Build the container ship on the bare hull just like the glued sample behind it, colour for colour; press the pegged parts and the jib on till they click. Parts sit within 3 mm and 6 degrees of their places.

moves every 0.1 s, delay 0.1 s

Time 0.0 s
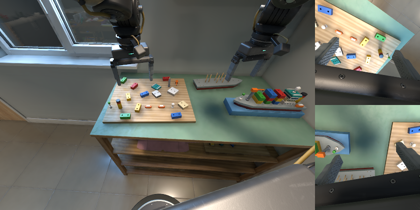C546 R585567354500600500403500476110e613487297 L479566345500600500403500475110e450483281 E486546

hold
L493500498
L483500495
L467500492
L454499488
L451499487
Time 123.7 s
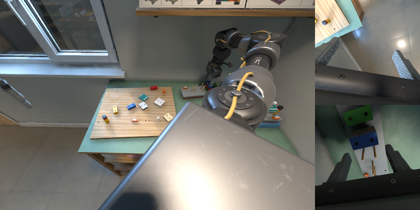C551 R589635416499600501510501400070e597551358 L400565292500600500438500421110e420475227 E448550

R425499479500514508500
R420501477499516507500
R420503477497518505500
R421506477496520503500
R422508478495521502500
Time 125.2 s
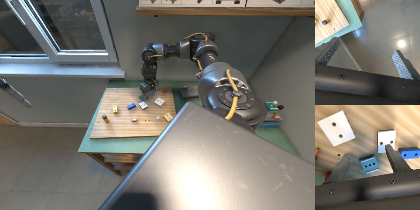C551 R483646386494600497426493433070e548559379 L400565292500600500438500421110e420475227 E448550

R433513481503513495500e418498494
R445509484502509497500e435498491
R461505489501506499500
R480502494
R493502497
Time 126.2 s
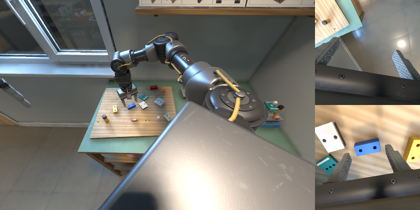C551 R456650378500600500416500446070e512558376 L400564292500600500438500421110e420475227 E448550

R501523500
R500523500
R500516500
hold
R500502499
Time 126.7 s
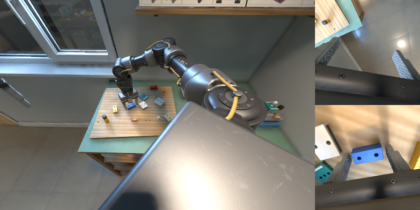C551 R456659378500600499416500446070e511563375 L400564292500600500438500421110e420475227 E448550

hold
hold
hold
hold
R500499500500500500479
R500499500
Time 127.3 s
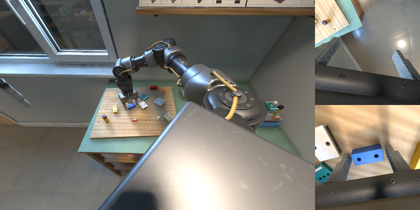C551 R456659378500600500416500446070e511563375 L400564292500600500438500421110e420475227 E448550

hold
hold
hold
hold
R500494500500500500494
R501484500
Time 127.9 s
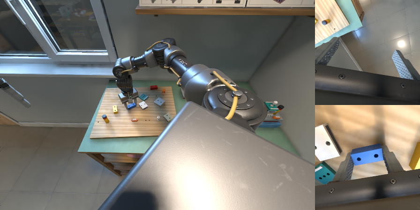C551 R456659378500600500416500446055e511563375 L400564292500600500438500421110e420475227 E448550

R506475502
R516472504500498500500
R532474509500494500500
R549480514500490500500e548484510
R563486519500487500500e559485509
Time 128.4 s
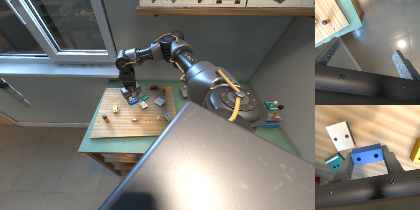C550 R464648381500600500418500442055e518558378 L400564292500600500438500421110e421475227 E448550

R570489521500485500500
R572489521500483500500
R573489521500481499500
R572488521500480499500
R572488521500479499500
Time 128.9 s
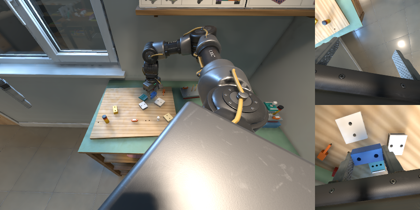C551 R496643390500600500437500423055e548553379 L400565292500600500438500421110e420475227 E448550

R572488521500479500500
R572489521500478500500
R573489521500478500500
R572488521500478499500
R571489521500479499500
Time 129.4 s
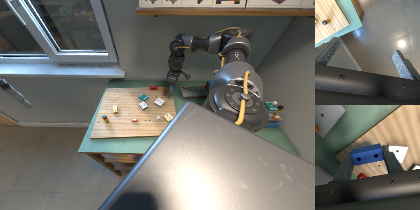C551 R530638400499600500467499406055e577552371 L400565292500600500438500421110e420475227 E448550

R571489522500479499500
R572492522500480500500
R572494522501481500500
R571497521501484499500
R567499520501486499500
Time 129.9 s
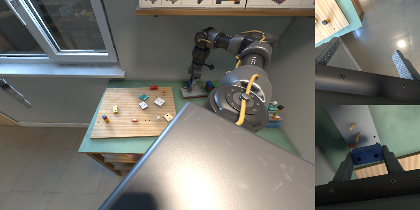C551 R563634410499600499499499400055e593552361 L400565292500600500438500421110e420475227 E448550

R557502517501489499500
R543505513501492499500
R526506509
R512504505500498499500
R503501502
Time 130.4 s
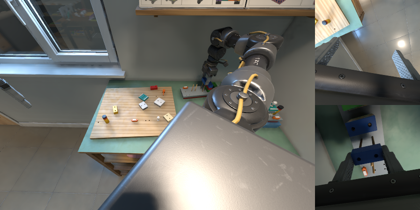C551 R585635416500600500512500401055e596552359 L400565292500600500438500421110e420475227 E448550

hold
hold
R499505499
R498510498
R498513498
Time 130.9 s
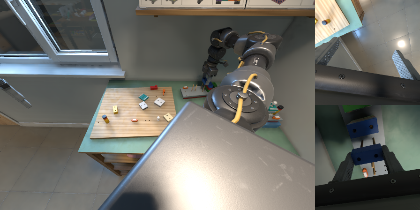C551 R585636416500600500513500401055e595552359 L400565292500600500438500421110e420475227 E448550

R499512499
R500515500
R500521500
R500528500
R500532500
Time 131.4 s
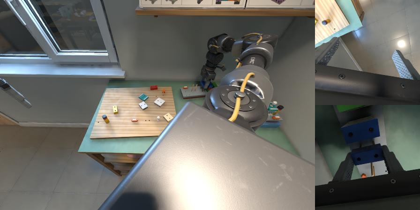C551 R585644416500600499513499401055e594553360 L400565292500600500438500421110e420475227 E448550

R500528500
R500521499
R500510499
hold
hold
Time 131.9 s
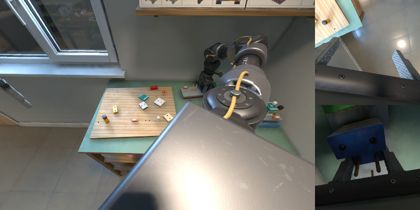C551 R585655416500600500513499401055e591555362 L400565292500600500438500421110e420475227 E448550

R500500500
hold
R500500500500500500521
hold
hold
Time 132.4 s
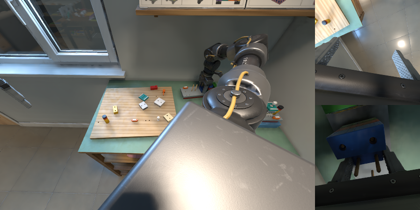C551 R585655416500600500513500401057e591555363 L400565292500600500438500421110e420475227 E448550

hold
R499493500
R499482500
R499467500
R499454499
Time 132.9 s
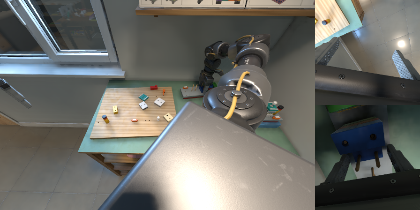C551 R585651416500600500513500401076e592554362 L400565292500600500438500421110e420475227 E448550

R491452497
R479462493501499501500
R460478489501499504500
R442491484501498507500
R428498480501498509500
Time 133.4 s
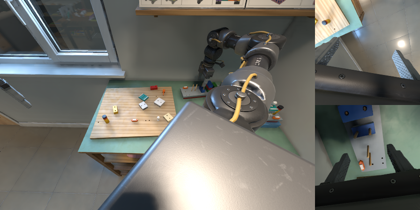C550 R575634414497600501514502401076e597552358 L400565292500600500438500421110e420475227 E448550

R422501477500498508500
R420503476499497506500
R420506476498497503500
R421509476498497502500
R421511476497497501500
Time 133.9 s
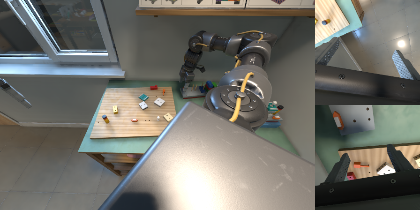C550 R540636403488599501517503402076e592552362 L400565292500600500438500421110e420475227 E448550

R423511476497496500500
R423510477498496500500e445504527
R423509476498496500500e441503524
R422509476498496500500e437503520
R423508476498496499500
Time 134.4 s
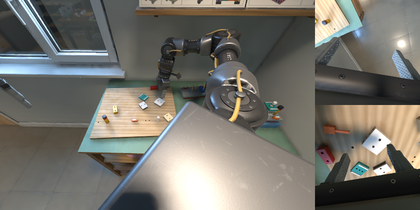C551 R504640392489599497523499403076e569554374 L400565292500600500438500421110e420475227 E448550

R423508477499497499500
R424509477500497497500
R425510478502497495500
R424511477503497494500e407497494
R425511477504497494500e407491485
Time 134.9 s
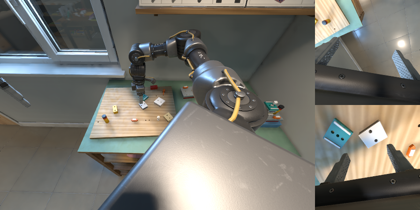C551 R468644382494600496528498404076e534556380 L400564292500600500438500421110e420475227 E448550

R425510478504497495500
R428509479
R438508482501498499500
R453506486501499500500
R471503492
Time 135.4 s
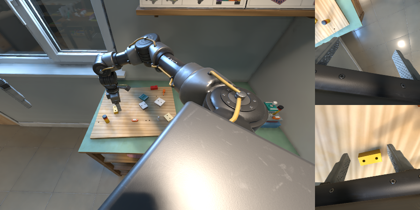C550 R436650373500600499532499405076e494557370 L400565292500600500438500421110e421475227 E448550

R487501496
hold
hold
hold
hold
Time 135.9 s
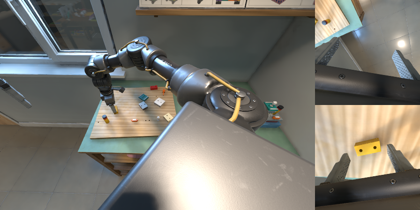C551 R430650371500600500532500405076e486558365 L400565292500600500438500421110e420475227 E448550

hold
R500500501
hold
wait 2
R500511499
R500521498
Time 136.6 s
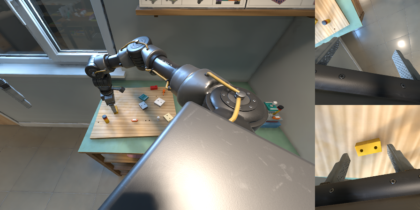C551 R430650371500600500532500405076e486558365 L400565292500600500438500421110e420475227 E448550

R501526498
R500520499
R500512500
hold
hold
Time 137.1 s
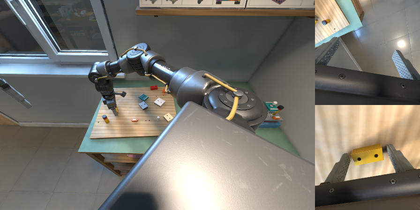C551 R431659371500600500532500405076e485564363 L400565292500600500438500421110e420475227 E448550

hold
R500500500500500500473
hold
hold
hold
hold
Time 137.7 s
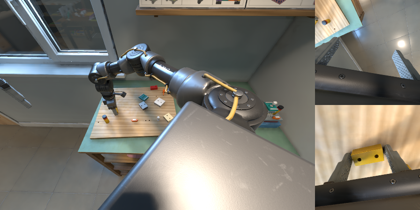C551 R430659371500600500532500405059e485564363 L400565292500600500438500421110e420475227 E448550

hold
R501493500
R501482500500500500494
R508473502
R519471505e523478515
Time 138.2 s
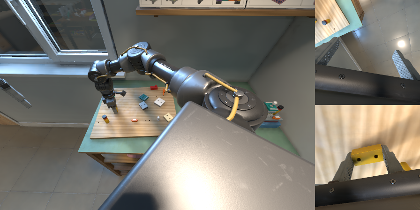C551 R431656371500600500532500405055e486563364 L400565292500600500438500421110e420475227 E448550

R538476511500501500500e540479523
R556482517e554476527
R570489520499502500500e566480528
R576490522499502500500
R578490522499503499500
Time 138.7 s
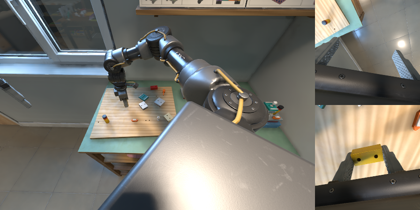C551 R453646377499600500530500405055e505552374 L400565292500600500438500421110e420475227 E448550

R578490523500503499500
R577490522500503499500
R577490523500503500500
R578490522500503500500
R578490522500504500500
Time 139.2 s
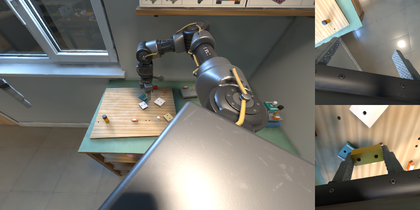C551 R489642388500600500526500403055e541549380 L400565292500600500438500421110e420475227 E448550

R577490522500504499500
R577490523500504499500
R576490523500503499500
R578491523500503500500
R576491522500503500500
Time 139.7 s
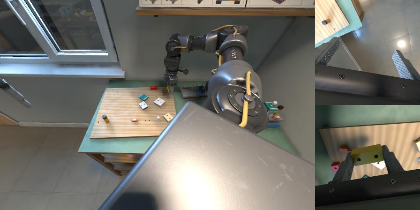C551 R525637399500600500520500402055e573550373 L400565292500600500438500421110e420475227 E448550

R577491522500504499500
R577492522500503499500
R577493523500503499500
R575496523
R572499522501502499500
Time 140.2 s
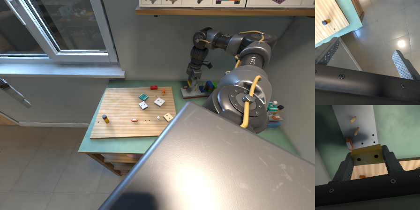C551 R561633409499600499515499401055e592553362 L400565292500600500438500421110e420475227 E448550

R563502519501502499500e509496493
R549505515
R530505510
R512504505
R502501502
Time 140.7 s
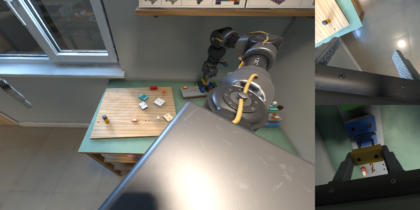C551 R585636416500600499513499401055e596552359 L400565292500600500438500421110e420475227 E448550

hold
hold
hold
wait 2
R499500499
hold
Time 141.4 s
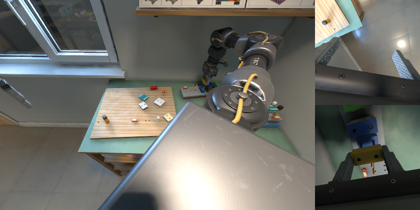C551 R585636416500600500513500401055e596552359 L400565292500600500438500421110e420475227 E448550

hold
hold
R500505500
R500511500
R500514500
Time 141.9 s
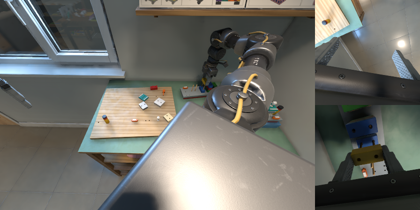C551 R585637416500600500513500401055e596552359 L400565292500600500438500421110e420475227 E448550

R500513500
R500517500
R500523499
R500524500
R500520500
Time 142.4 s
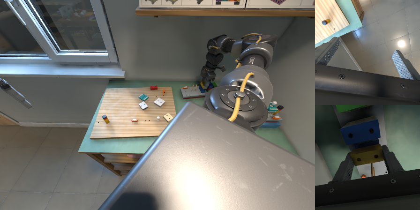C551 R585644416500600500513500401055e594553360 L400565292500600500438500421110e420475227 E448550

R500511500
R500504499
hold
R500500499
hold
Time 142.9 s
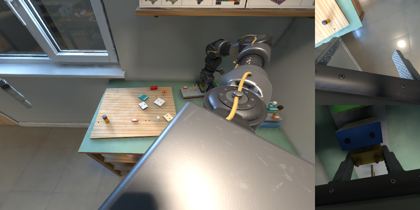C550 R585650416500600500513500401055e593554361 L400565292500600500438500421110e420475227 E448550

R500500500500500500521
hold
hold
hold
hold
hold
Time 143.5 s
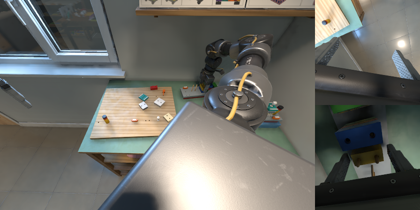C551 R585650416500600500513500401076e593554361 L400565292500600500438500421110e420475227 E448550

R500493499
R500482499
R497470500500501500500
R492462501500503500500
R479465502500507502500
R461477504501513504500
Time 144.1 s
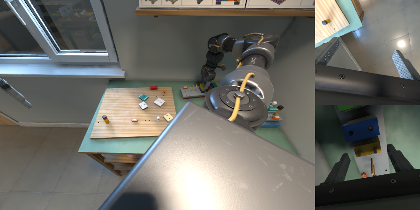C551 R585642416500600500512500401076e595553360 L400565292500600500438500421110e420475227 E448550

R441490506500522507500
R426498507499531509500
R419502508497538509500
R419506507495542506500
R419510507494545502500
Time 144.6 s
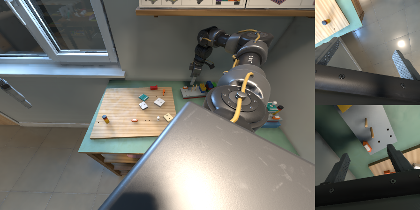C551 R558635419490600502474499403076e589552364 L400565292500600500438500421110e420475227 E448550

R422515507493545499500
R422520508494545496500
R423523507496544494500
R425523507498541493500e420510518
R428522507499536493500e415509510
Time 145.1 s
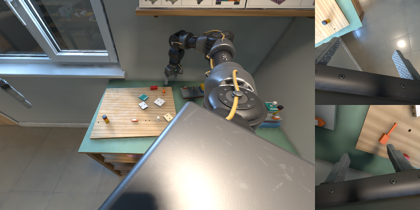C551 R521642423493600499417494445076e560557377 L400565292500600500438500421110e420475227 E448550

R438517507500527495500
R451513504501518497500
R470508502501510499500
R486504501
hold
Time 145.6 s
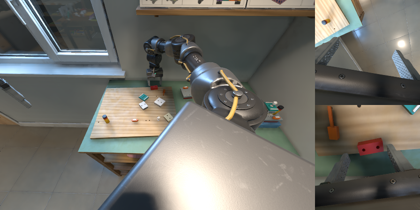C551 R495650425500600500401500483076e529561379 L400565292500600500438500421110e421475227 E448550

hold
R500499500500500500500
hold
hold
R500511499
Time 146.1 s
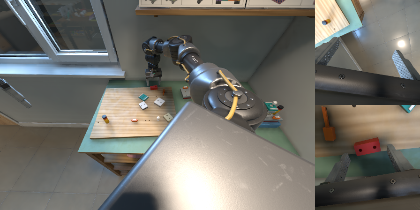C551 R493650425500600500401500484076e527561379 L400565292500600500438500421110e420475227 E448550

R501521499
R501526499
R501521500
R500512500
hold
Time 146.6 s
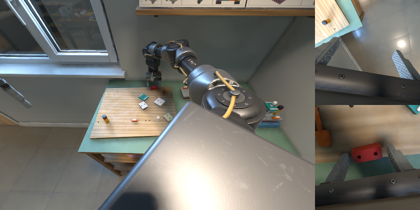C551 R494658425500600500401500484076e524566378 L400565292500600500438500421110e420475227 E448550

R500500500
hold
hold
R500500500500500500473
hold
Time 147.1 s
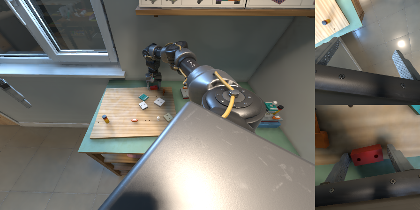C551 R494659425500600500401500484076e524567378 L400565292500600500438500421110e420475227 E448550

hold
hold
hold
hold
R500494500500500500494
R501484500
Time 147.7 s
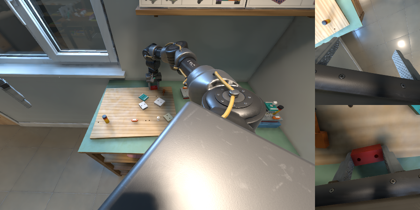C551 R494659425500600500401500484055e524567378 L400565292500600500438500421110e420475227 E448550

R507473499500498500500
R517468498500493500500
R534470496500486500500e546473504
R551475495500479500500e558473502
R565480493499472500500
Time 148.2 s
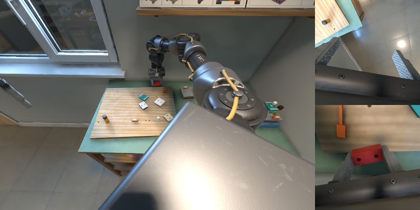C551 R502648425500600501404500473055e535560380 L400565292500600500438500421110e420475227 E448550

R572481492499466500500
R573481492499462500500
R574480493500459500500
R573481493500458500500
R573482493500457500500
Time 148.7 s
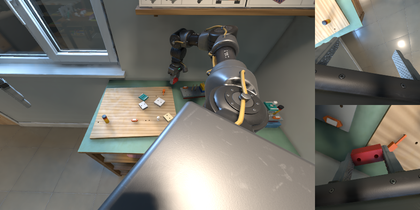C551 R535638421500600500434500425055e566551375 L400565292500600500438500421110e420475227 E448550

R574486492500458499500
R575491492500459499500
R574496493500463499500
R570499493500469500500
R559502494500476500500
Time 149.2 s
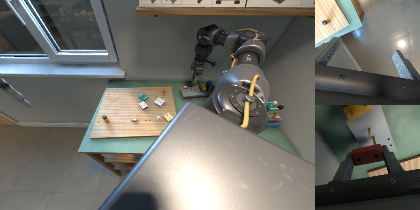C551 R569633418500600500493500400055e588552364 L400565292500600500438500421110e420475227 E448550

R545505495500484499500
R528506498500490499500
R513504499
R503501500
hold
